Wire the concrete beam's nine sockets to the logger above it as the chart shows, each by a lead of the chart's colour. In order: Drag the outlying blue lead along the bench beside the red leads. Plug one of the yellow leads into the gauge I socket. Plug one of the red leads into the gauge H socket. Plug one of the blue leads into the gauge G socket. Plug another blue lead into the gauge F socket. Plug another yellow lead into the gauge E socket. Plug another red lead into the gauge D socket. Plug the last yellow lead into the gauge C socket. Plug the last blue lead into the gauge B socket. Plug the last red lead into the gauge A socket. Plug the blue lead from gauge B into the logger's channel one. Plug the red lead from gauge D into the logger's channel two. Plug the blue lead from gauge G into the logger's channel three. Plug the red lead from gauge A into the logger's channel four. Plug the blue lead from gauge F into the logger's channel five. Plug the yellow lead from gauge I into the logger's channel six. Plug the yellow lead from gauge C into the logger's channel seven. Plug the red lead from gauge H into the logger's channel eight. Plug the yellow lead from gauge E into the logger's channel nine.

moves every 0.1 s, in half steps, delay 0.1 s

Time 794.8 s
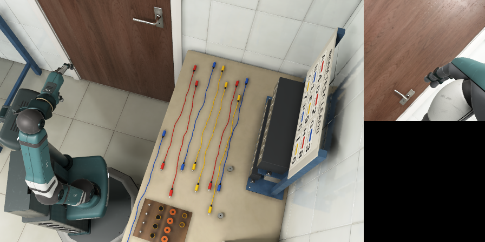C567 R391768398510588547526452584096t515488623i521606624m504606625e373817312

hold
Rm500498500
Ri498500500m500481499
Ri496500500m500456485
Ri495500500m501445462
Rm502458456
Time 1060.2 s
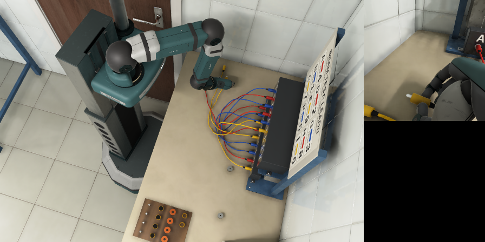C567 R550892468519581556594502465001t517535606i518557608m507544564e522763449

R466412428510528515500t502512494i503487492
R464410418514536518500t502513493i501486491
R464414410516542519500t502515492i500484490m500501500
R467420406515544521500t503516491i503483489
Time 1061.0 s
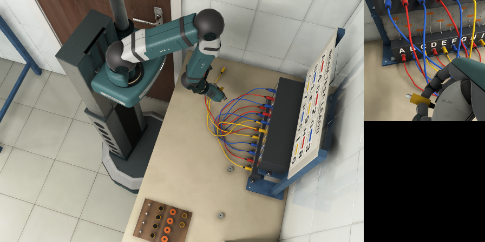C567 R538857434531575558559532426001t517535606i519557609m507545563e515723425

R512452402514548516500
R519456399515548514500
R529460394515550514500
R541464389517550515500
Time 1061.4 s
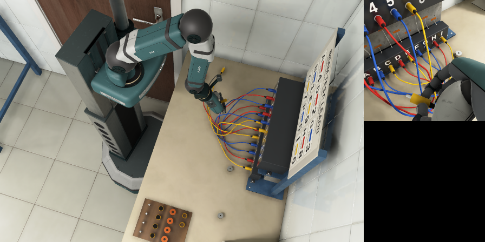C567 R541846415543573553527546415001t517535606i519557609m507545563e504708412

R550470385515548514500
R559474383513544512500
R563484391512538509500
R565496406511530507500
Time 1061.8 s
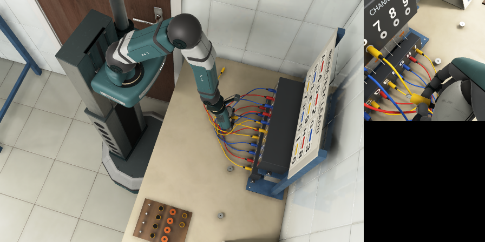C567 R551840392553572545492557418001t517535606i519557609m507545563e497703403

R564508426507520506500
R557518449503510503500
R548524469
R534522482
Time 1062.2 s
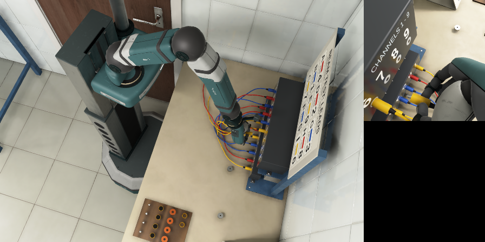C567 R565841377556572540477561424001t517535606i519557609m507545563e501710397

R521514491
Rt503515492i503484490
Rt502511494i502488493
R499500498t502507496i501492495m500500499
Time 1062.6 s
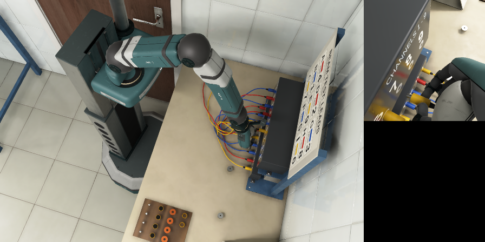C567 R571844375556572540477561424001t517535606i519557609m507545563e504714395

hold
R503500497500502500500
R505498495502508499500t501508497m500500501
R508500494502510499500
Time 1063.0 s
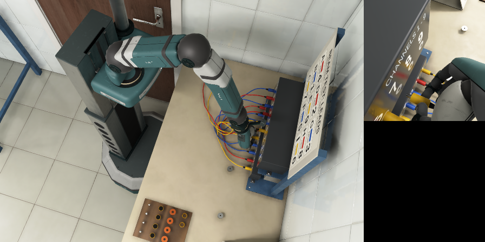C567 R571844374557572540477561424002t518534606i518557609m507545562e504714395

R510500494
R510500494
R509500496
R509500496
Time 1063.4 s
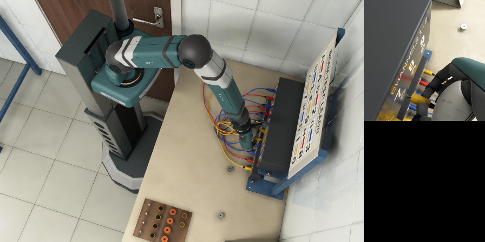C567 R573844373559571539474562426002t518534606i518557609m507545563e504715395

R509498496
R511498497
R513498497t502510495i502490494
R511500497t503511494i503488493
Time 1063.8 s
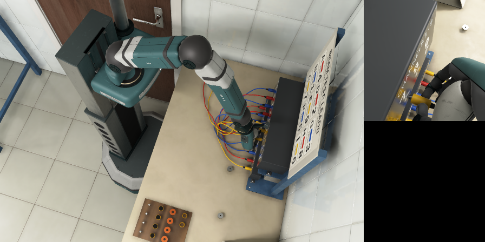C567 R574844372559571539474562426002t517534606i518557608m507545563e505716394

Rt503513493i503487492
R509498498t503514493i502485491
Rt503516492i500483489
Rt504516491
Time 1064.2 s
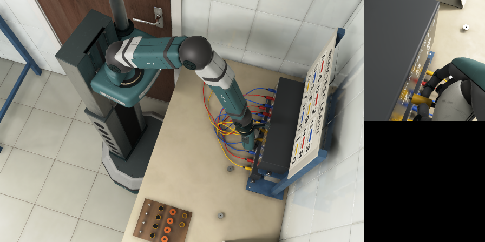C567 R575844372559571539474562426001t516535606i519557608m507545563e505716394

Rt504515492i503485491
R504500499t502507497i502493497
R501500498t500499500i499500500
R501500498t500497501i499502500
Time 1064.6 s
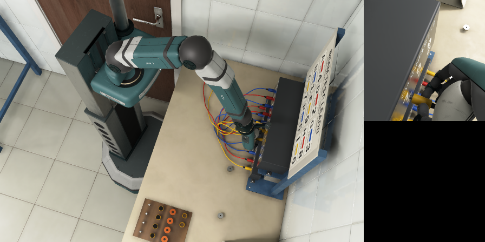C567 R575844372559571539474562426002t516535606i519557608m507545563e505716394

R500500500500500500500t500495501i499504499
R497502503t500494500i499507499m500499504
R496504505t501497500m500499506
R498504506t501500500i499503500m500500506
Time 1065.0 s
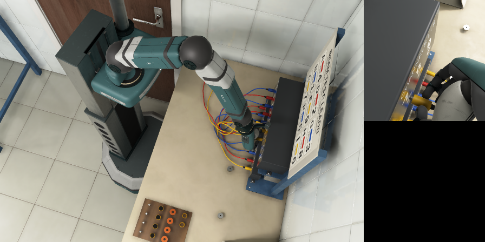C567 R575844372559571539474562426009t516530606i518562608m507545564e505716394

Rm500500506
Rt501501500i500499500m500499505
Rt501505500i501495500m499499505
hold
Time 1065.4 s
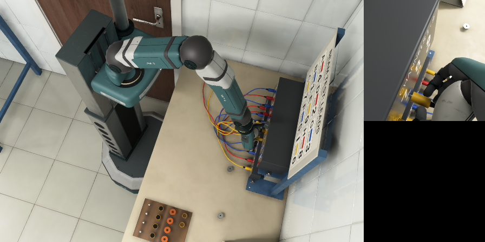C567 R575845373559571539474562426010t517530606i517565608m507544572e505716395

Ri500495500m500500501
Ri500495500
Rt500497499i500499499
Rt500504497i501494496m500500498
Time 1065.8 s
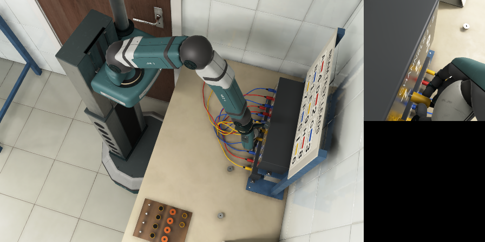C567 R575845373559571539474562426003t518533607i518560608m506543574e505716395

Rt501511494i502489493m500500497
Rt502515492i503486491m500500497
Ri503487492m500500497
Rt502515492i503485492m500500497
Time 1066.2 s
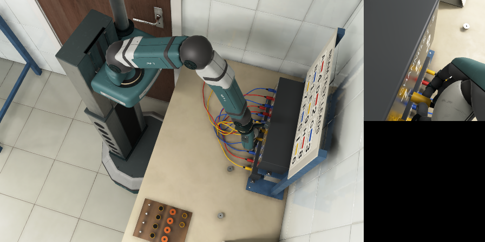C567 R575845373559571539474562426001t518535605i519557606m507543571e505716395

Rm500500497
Rm500500497
Rm500500497
hold
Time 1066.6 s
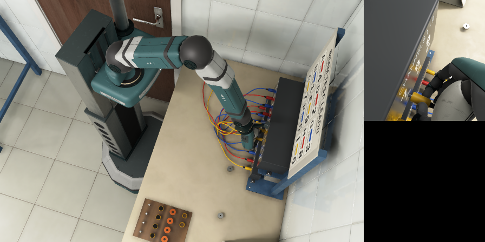C567 R575845373559571539474562426001t518535606i519557607m507544568e505716395

R501498498501498504500m500500497
R501496498502496509500
R501496498503494511500
R502496499503496511500m500501499
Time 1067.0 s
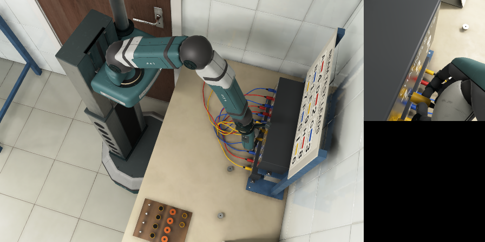C567 R574845373556572540473562426001t518535606i519557607m507544564e505716395

R507498498
R511498497
R516498496
R518498495
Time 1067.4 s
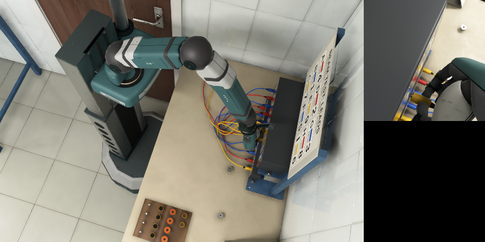C567 R575844373552574542471562427001t517535606i519557607m507544563e506717394

R520498495
R522496496
hold
hold
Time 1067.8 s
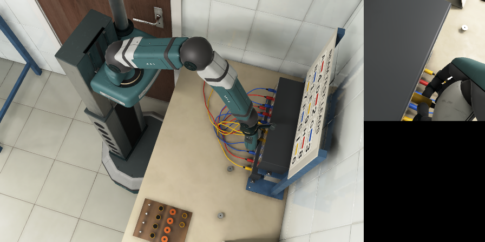C567 R576844372552574542471562427001t516535605i518557607m507544563e506718394

R513496497499498498500
Rt503511494i503487493
R507498498t501504498i501495498
R500498500t500499500i500501500
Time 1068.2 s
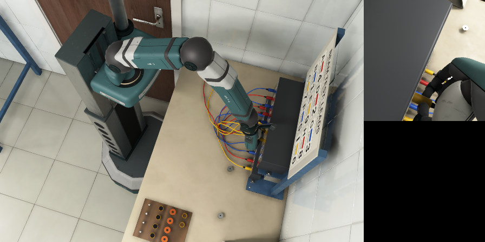C567 R576844372552574542471562427001t516535605i518558607m507544563e506718394

R498500501t500497501i500503500
R496498501t500495501i500504499
R486488498t500492501i499507499m500499504
R473472499t501494501i499507500m500499507
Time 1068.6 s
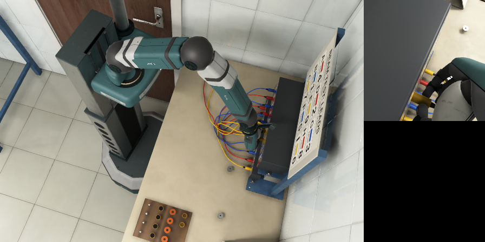C567 R576844372552574542472562426005t516532606i518561608m507544563e506717394

R461456521499494498500t501497500i499504501m500499507
R451448549495486496500m500500506
R446452577491474494500m500500504
R444466599490464491500m500500503
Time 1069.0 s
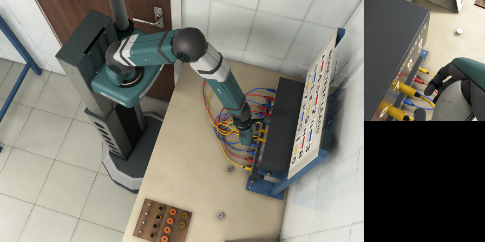C567 R568836377552574543476560424013t517527607i517567608m507543571e499707398

R446496608488458491500
R447526610487456488500
R450546609485452486500
R452556607483450485500
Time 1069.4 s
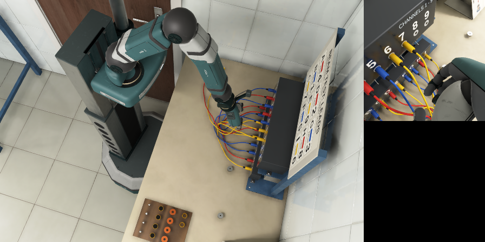C567 R556834398544575550505554416013t517527607i517567608m507543574e494700407

R453564605481448485500
R454568601482448483500
R454570600482448483500
R457570598482448481500
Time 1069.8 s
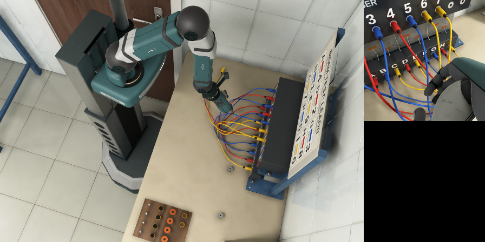C567 R545847420533578554542539418013t517527606i517567608m507543574e505709415

R455572598484448481500
R455572598484448481500
R454574600485448479500
R456574600487448480500
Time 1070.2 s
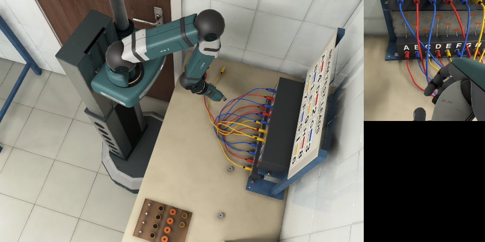C567 R535862439522581554575521437013t517527606i517567608m507543574e518729429

R457576598488450482500
R458574594490454483500
R463568583493462486500
R471560569496470491500
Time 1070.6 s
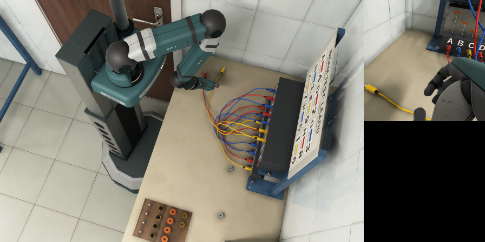C567 R526878459514584552594504467013t517527606i517567608m507543574e521752448

R480548551499480496500
R489534534500488500500
R495520517
hold
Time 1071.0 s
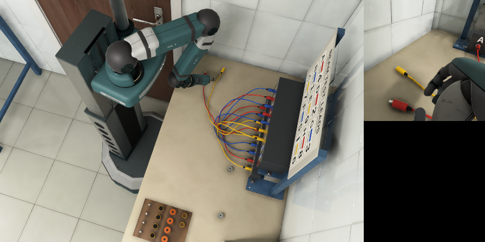C567 R521888470509585552599500483013t517527606i517567608m507543574e518764459

hold
hold
R507506512500498500500
R514514525500496500500
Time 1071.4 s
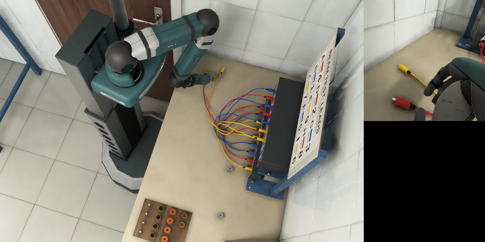C567 R521889471508585552599500484013t517527606i517567608m507543574e518765460

R518524532500494500500
R518532532500494500500
R515534523
R507532512500498500500t501505500i501495500
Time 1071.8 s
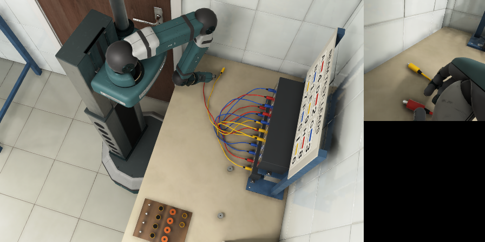C567 R525895478506585553599500488013t517527606i517567608m507543574e516767463

R503528505
R500520500t500504500i501495500
R500510500t500502500i501495500
R500504500i500495500
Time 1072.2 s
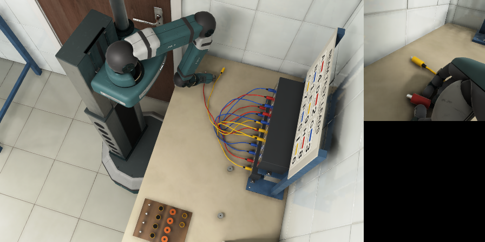C567 R525900479506585553599500489006t518531607i518562608m507543574e515773463

Rt500502500i500495500
Ri500499500
Rt500505497i501495497m500500499
Rt501511494i502489493m500500497
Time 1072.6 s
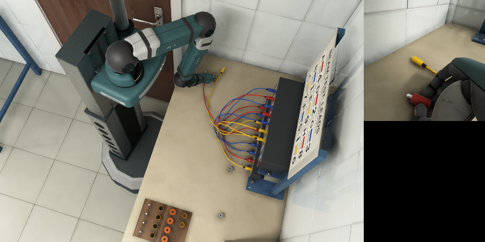C567 R525900479506585553599500489003t518532607i518558608m507543574e515773463

Rt501513493i502487492
Rt501508496i502492496m500500497
Rt500504498i499495497m500500497
Rm500500497
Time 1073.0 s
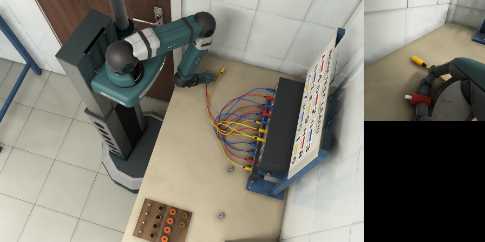C567 R525901479506585553599500489001t517534606i523557607m507543570e515773463

Rm500500497
Rt501504497m500500497
hold
R501492498m500500497
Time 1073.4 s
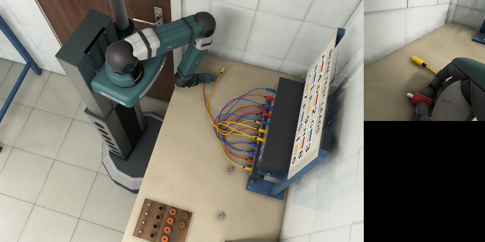C567 R525901479506585553599500489001t518534606i518558607m507543566e515773463

R501476496
R502460486502504501500
R506446471501512502500t500504498m500501498
R512438449502520507500
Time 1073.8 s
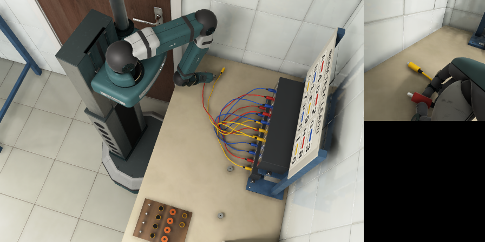C567 R526894477507585553599501486001t518534605i518558607m507543564e516769463

R519432431506528510500t501506497i502492496m500501499
R521430415507538512500t501507496i502491495m500501500
R524428405508542515500t501509495i502489494
R525432399510546517500t501511494i502488493
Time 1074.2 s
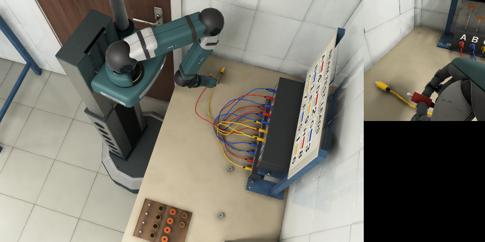C567 R530880461513583554593509464002t518534605i519557607m507545563e521753451

R523436399510548517500t501512493i502487492
R523440401512548518500t501513493i503486492
R524442403512548516500t501515492i502484491
R524442403512546516500i501484491
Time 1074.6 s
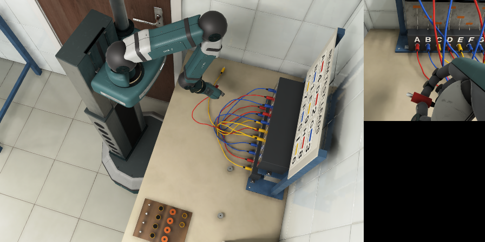C567 R535866441522580556573525436001t518535605i520557607m507545563e520735432

R522444402512546516500
R523444401512548516500
R523446401515548514500
R526446397513548514500
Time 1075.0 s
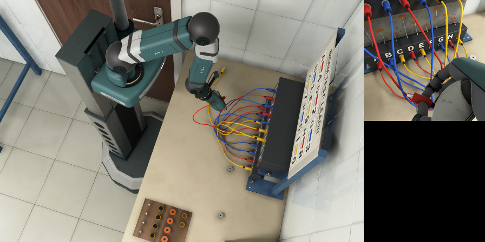C567 R540854421532578554544539419001t517535605i519557607m507545563e512717417

R527446393513548514500
R528448388513548514500
R529454384513546512500
R533462378513544512500
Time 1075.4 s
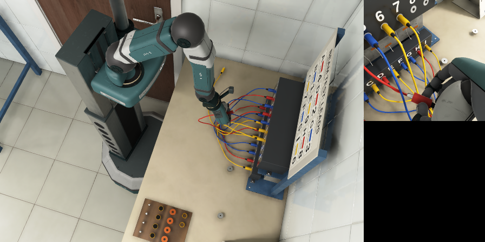C567 R546842399543576549510550414001t517535605i519557607m507545563e499705406

R535474377512542509500
R539490386511536507500
R547506403509528506500
R551516425505518504500
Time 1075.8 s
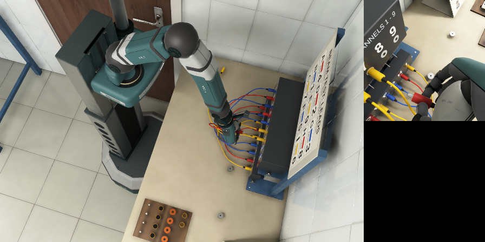C567 R555838376551575542482557420001t517535605i519557608m507545563e495704397

R550524447501508502500
R542524466
R533520478
R520512487
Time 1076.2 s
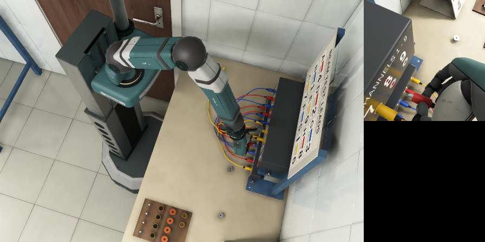C567 R565843366552575540476558422001t517535605i519557608m507545563e500712391

Rt503512494i503487492m500500499
Rt502508497i502491495
Rt502506498i502492497
R500500500i501492496
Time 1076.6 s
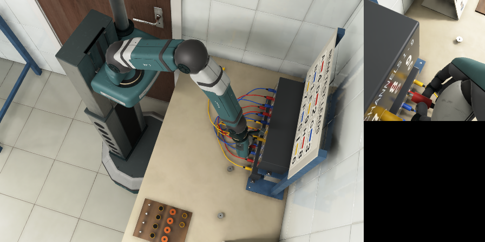C567 R567844365552575540477558422002t518534606i519557608m507545562e502714390

hold
hold
R504502499503504503500
R511502497507506506500
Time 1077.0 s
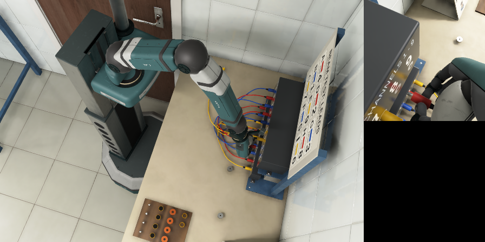C567 R567844364552575540476558422002t519534606i518557608m507545562e502714390

R513502497505504505500
R511500497
R511498497
R509498496
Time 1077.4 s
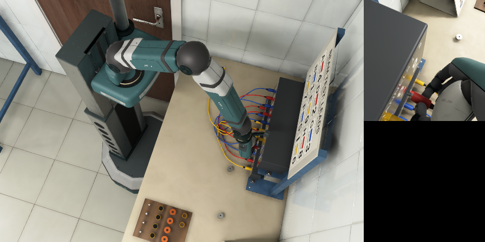C567 R570844364551576541472559424002t519534606i518557608m507545562e503716390

R512500495
R512500495
R511500497
R513500497t501509496i502490495m500500501
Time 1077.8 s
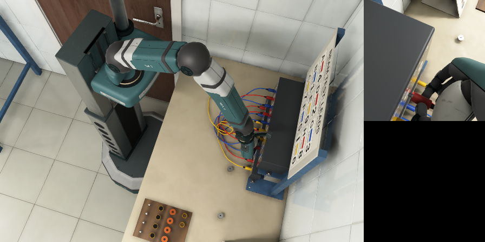C567 R571844363551576541472560425002t518534606i518557608m507545562e504717390

Rt501510495i502489493
Rt502512494i503487492
R507498498t502513493i503486491
Rt503515492i504485490
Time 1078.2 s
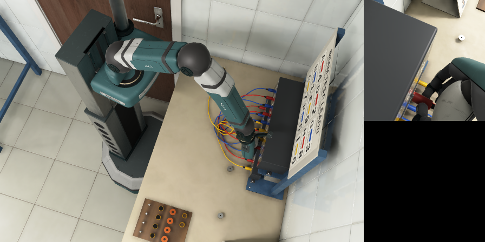C567 R572845363551576541472560425001t517534606i518557608m507545563e504718390

Ri504484490
R509498496
R514496495501502498500
R516496494
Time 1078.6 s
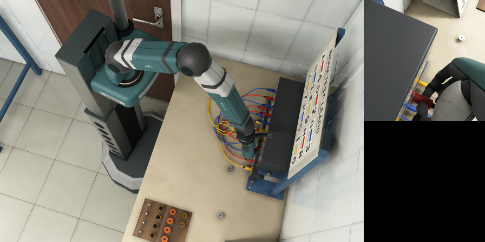C567 R572844363551575541472560425001t517535605i518557608m507545563e504718390

R518496495
hold
hold
hold
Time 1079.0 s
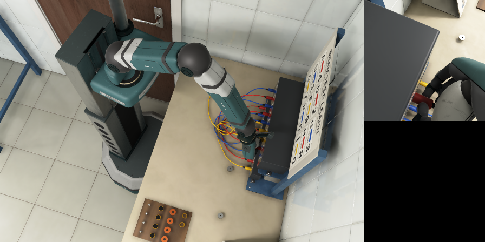C567 R573844363552575541472560425001t517535605i518557608m507545563e504718390

hold
R504498499t503511495i503487493
R500500500t501504499i501495498
R498500499t500499500i500501500
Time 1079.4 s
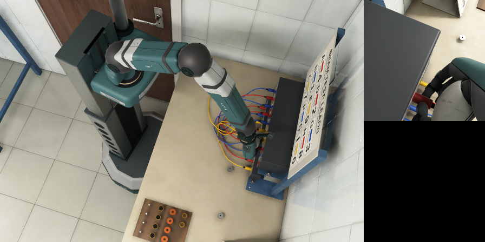C567 R573844363552575540472560425002t518534606i518557608m507545563e504718390

R496498499
R486486498500500500500t500497501i500502499
R473470499t499496501i499503499
R456456517499496498500t499493500i499509499m500499505
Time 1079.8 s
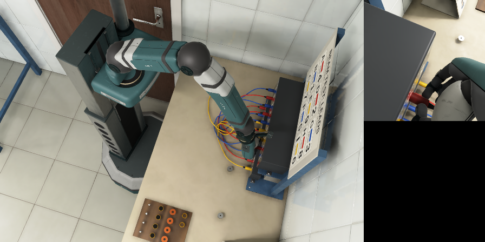C567 R572843363552575540472560425005t518532606i518560608m507545563e503717390

R445450543495490496500t500495501m500499506
R437452572493482494500t500497499i499505500m500500506
R438462593490474491500i500501500m500500506
R444484607488466491500m499499505
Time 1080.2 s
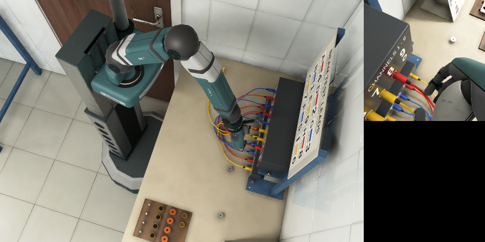C567 R559833373551575542482557420014t517526606i517568607m507544569e495704395

R453504614488462491500
R466524617487458488500m500500502
R474540619487454488500
R480552619485452486500
